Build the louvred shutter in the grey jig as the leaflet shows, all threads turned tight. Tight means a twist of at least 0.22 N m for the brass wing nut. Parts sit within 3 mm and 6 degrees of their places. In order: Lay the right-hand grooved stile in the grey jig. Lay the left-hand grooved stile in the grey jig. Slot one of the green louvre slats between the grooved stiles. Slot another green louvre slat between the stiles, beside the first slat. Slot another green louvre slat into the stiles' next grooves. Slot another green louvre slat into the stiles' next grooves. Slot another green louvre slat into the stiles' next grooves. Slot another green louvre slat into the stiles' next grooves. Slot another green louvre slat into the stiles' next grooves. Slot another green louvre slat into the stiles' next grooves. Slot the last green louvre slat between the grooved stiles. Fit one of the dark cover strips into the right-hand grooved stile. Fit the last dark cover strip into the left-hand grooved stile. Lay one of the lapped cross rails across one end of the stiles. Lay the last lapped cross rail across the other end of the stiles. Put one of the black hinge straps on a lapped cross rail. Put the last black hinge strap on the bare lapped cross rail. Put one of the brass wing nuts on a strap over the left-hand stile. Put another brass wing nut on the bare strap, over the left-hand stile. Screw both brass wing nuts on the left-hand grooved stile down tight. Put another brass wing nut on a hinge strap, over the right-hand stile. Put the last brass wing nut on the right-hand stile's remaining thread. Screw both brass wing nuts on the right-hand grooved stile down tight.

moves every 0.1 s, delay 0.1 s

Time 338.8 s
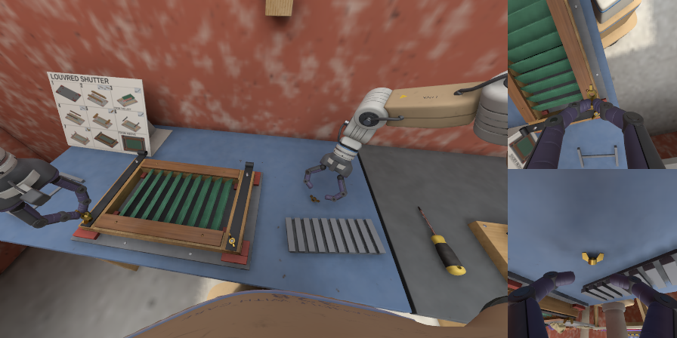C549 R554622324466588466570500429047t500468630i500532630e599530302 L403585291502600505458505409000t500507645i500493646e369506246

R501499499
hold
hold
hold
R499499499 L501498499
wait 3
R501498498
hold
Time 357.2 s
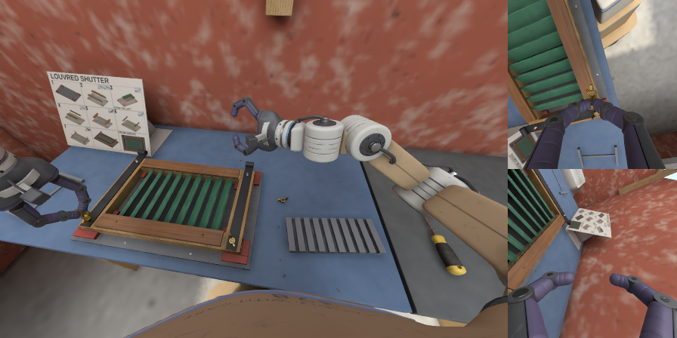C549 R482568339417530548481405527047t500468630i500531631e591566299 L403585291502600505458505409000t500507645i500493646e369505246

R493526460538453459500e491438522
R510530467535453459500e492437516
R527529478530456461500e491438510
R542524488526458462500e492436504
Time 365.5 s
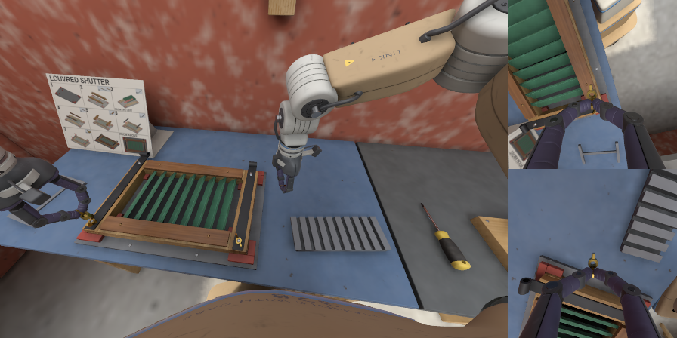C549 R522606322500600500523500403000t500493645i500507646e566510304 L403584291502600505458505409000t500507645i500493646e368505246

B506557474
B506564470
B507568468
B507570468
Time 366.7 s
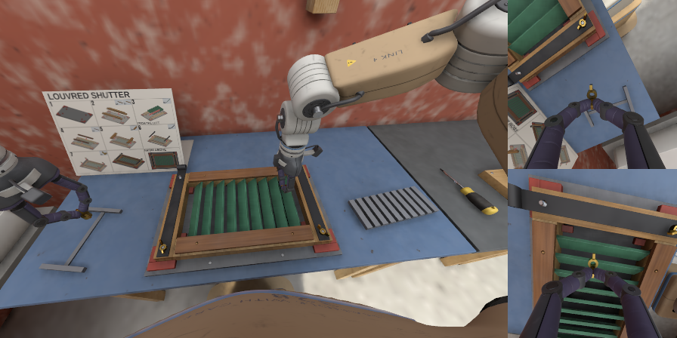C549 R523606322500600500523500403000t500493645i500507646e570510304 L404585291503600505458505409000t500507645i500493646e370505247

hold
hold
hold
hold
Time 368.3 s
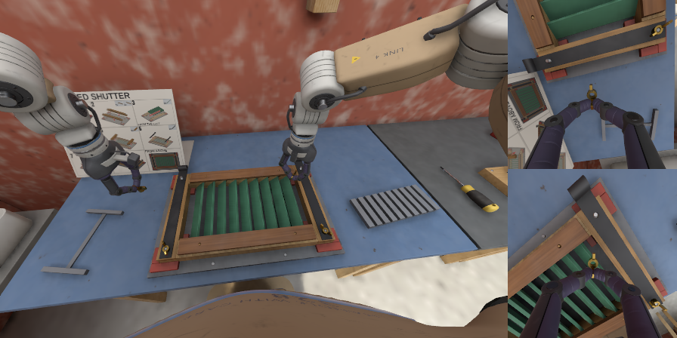C550 R533606333502600499591498458000t500493645i500507646e571510303 L421598320501600504495504400000t500507645i500493646e390508276

R519500516500458499500e504508503 L528520545502482501500e543525537
R519500516500457499500e504509503 L528520543501483500500e545527533
R518500516500458498500e504509503 L521517533501487499500
R517500516501458499500e503508503 L513513521502492500500
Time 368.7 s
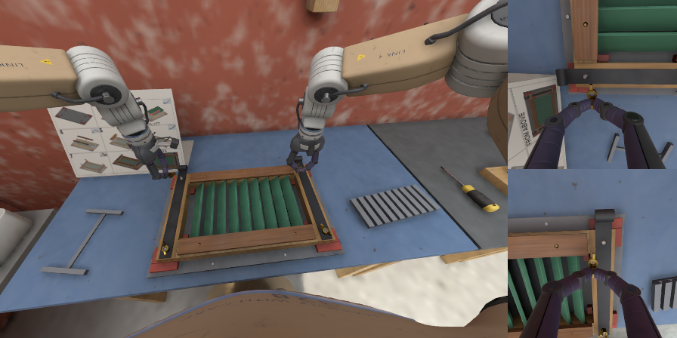C550 R541607340504600500599496516000t500493645i500507646e574513304 L431607336499600504517504402000t500507645i500493646e407517288

R518499516501458499500e503503501 L506508509
R517500514501460499500e501500500 L502504501501498500500
R513502511501469499500
R507504506501482499500
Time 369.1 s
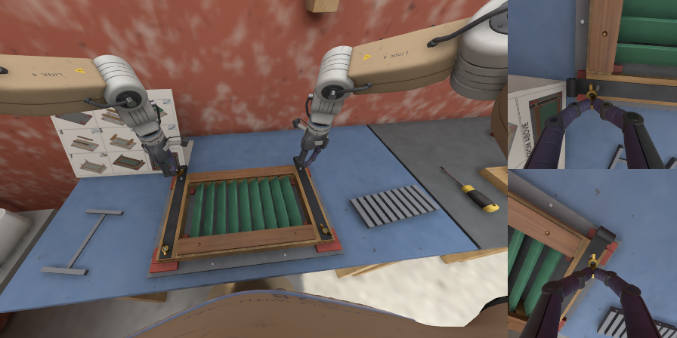C550 R547608346504600503576495565000t500493645i500507646e575513304 L432609339499600505522505403000t500507645i500493646e409520290

R503504502501492499500
R501502500
hold
R500499498
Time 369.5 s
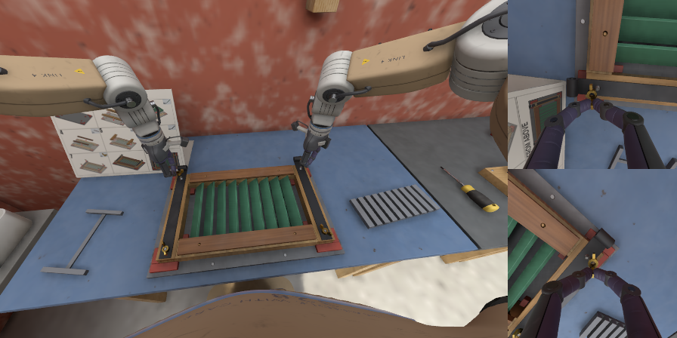C550 R548609347504600504571494570000t500493645i500507646e575513304 L432609339499600505522505403000t500507645i500493646e409520290

hold
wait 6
R499500498499492501500 L502500496500494500500
R497500498499485501500 L504500494500487500500
R497500498500481500500 L505501492500484500500
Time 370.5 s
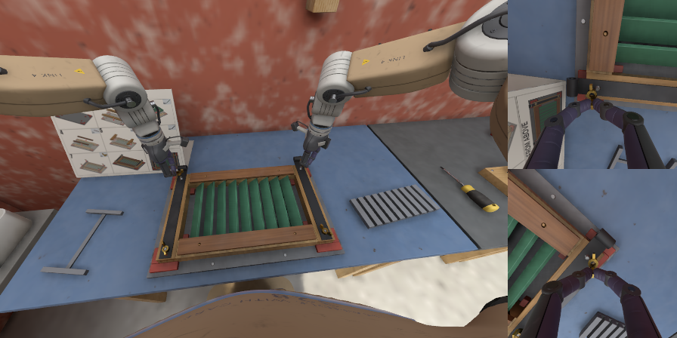C550 R548610347503600504566495575000t500493645i500507646e575513304 L433610339498600505527505404000t500507645i500493646e409520290

R497501498500482500500 L505501492500485500500
R498503498500489500500 L503502495500490500500
R499504498 L501504497
R500503499500499500500 L500504498
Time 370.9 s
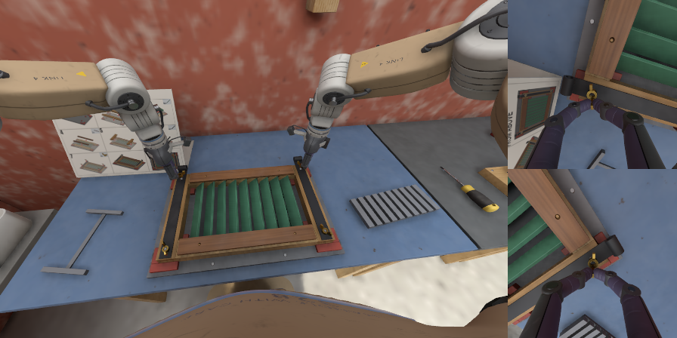C550 R546611347502600504551495586000t500493645i500507646e574513304 L434611337498600505543505410000t500507645i500493646e409521290

R500502499500504500500 L500502499500504500500
R498501497500525500500 L499500501500525500500
R496500495500548500500 L499499504500548499500
R494500495500559500500 L500499505500560499500
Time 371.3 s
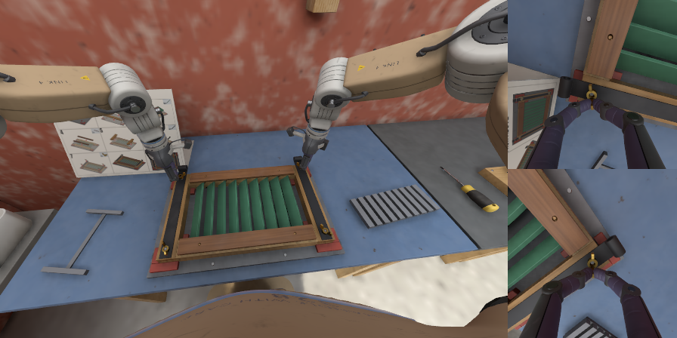C550 R546612347503600504561495579000t500494645i500508646e574515305 L434612337498600505531505405000t500507645i500493646e409522290

R493500496500562500500 L501499506500562500500
R492499498501564500500 L503499505501564500500e509501503
R492499500501563500500 L504498505500563500500e510505504
R493499501500562500500 L505499504500562499500e511508505
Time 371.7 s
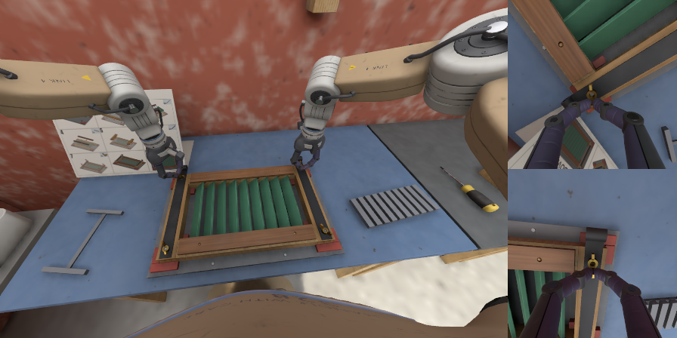C550 R543612346505600500600495494000t500494645i500508646e571521307 L434612340503600504439505421000t500507645i500493646e411521291

R494500503500563501500e486513502 L506499503500563500500e514505505
R495499504500563500500e486509501 L507499501501563500500e515505505
R496499505501562500500e486507501 L507498500501562500500e516505504
R497499506501562500500e489507501 L507499498500562500500e516506504
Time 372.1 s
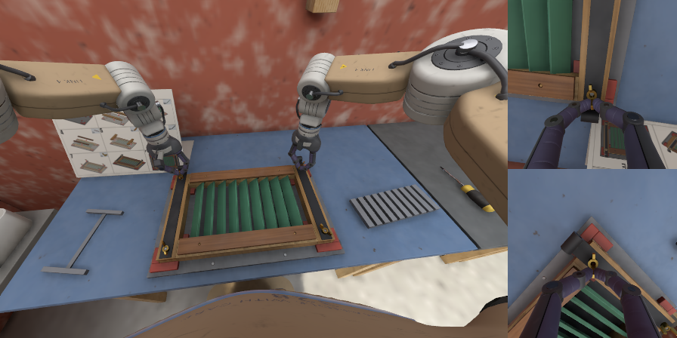C550 R541612347503600496558495419000t500494645i500508646e567525308 L437612342505600500400505498000t500507645i500493646e416522292

R499499507501563500500e491507501 L507499497500564500500e517506504
R501499507500563500500e494507501 L507498495500563500500e515504504
R503499506500564500500t500520488i500467478e498506501 L506498494500563500500e513503503
R504499506501563500500e503504501 L505499493500563500500e510501502
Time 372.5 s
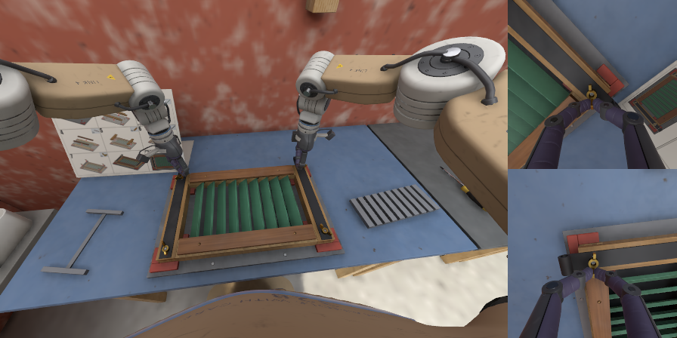C550 R541612350499600495473495404000t500494645i500508646e567527308 L439612341503600496435505576000t500507645i500493646e421523293

R505499505501563500500e507503501 L503498492500564500500e507498501
R507499503501562500500e509502500 L502498492500563500500e504497500
R507499502501562500500e511501500 L500499492500562500500e501498500
R508499501501564500500e513501500 L499499492500563500500e497498499
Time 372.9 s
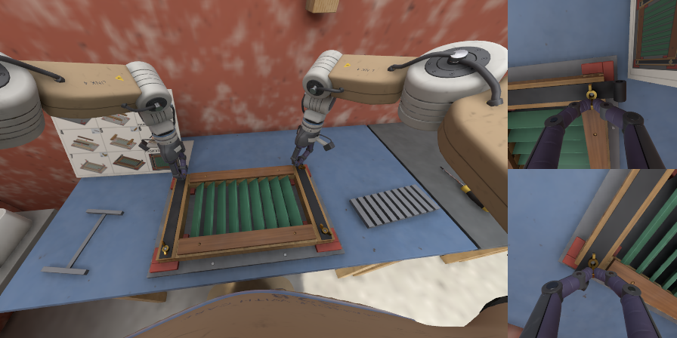C550 R542612352496600497413495450000t500494645i500508646e570527308 L440612339499600495508505600000t500507645i500493646e422522293

R508499499501562500500e513501499 L497498492500562499500e495497499
R508499497501564500500e512499499 L496498493500563499500e493496498
R507499496500562500500e510499499 L495498495500562500500e492497498
R507498494500564501500e509499499 L494498496501563500500e492497498
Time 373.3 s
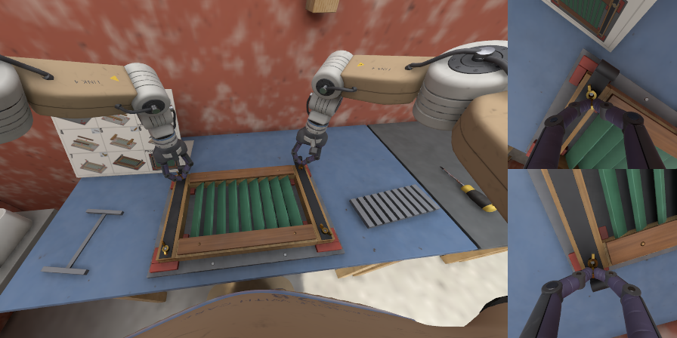C550 R545613352496600502411496546000t500494645i500508646e578526307 L439613336496600497588505548000t500507645i500493646e418520292

R505498493500564500500e507499499 L493498497500564500500e491495497
R504498492501564500500e503497499 L493497499500564499500
R502498492501560500500e499500500 L493497500500560499500
R501498494500539500500e500500500 L496497500500538500500
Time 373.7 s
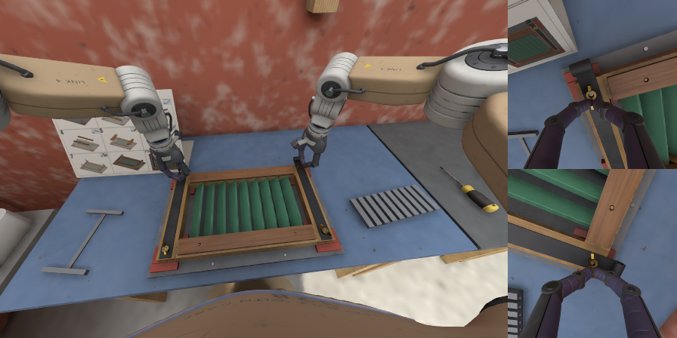C550 R547612349499600505480495598000t500494645i500507646e581525307 L436612335496600502592505461000t500507645i500493646e414516290

Re496502501 L499497500500515500500
R501498498500503500500
L500497499501500500500
hold
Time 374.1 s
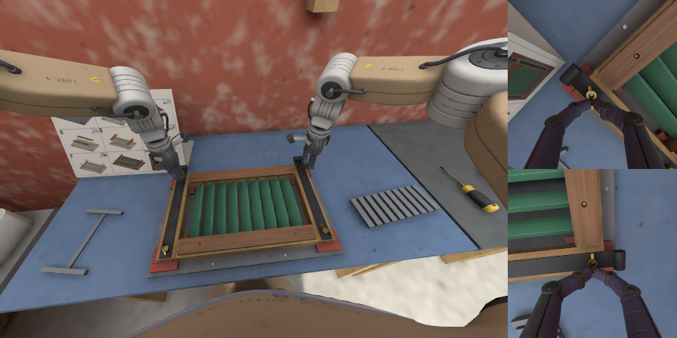C550 R547612349500600505504495600000t500493645i500507646e581526307 L435612335496600503581505441000t500507645i500493646e414515290

hold
R501497498
hold
hold
